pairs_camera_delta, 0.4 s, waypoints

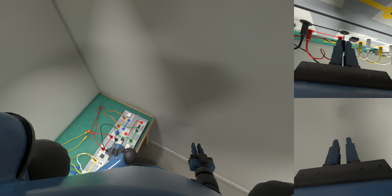R 253 251 612, 14 -43 89, -99 -13 9, 18. L -244 341 752, -70 21 68, -30 78 -55, 10. Base. Camera 890, 0 -57 -82

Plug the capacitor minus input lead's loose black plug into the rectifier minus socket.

R: position x=+0 y=+0 z=+0 | L: position x=-1 y=+1 z=+3 grip=-10 | base forward=+0 left=+0 turn_left=+0.0
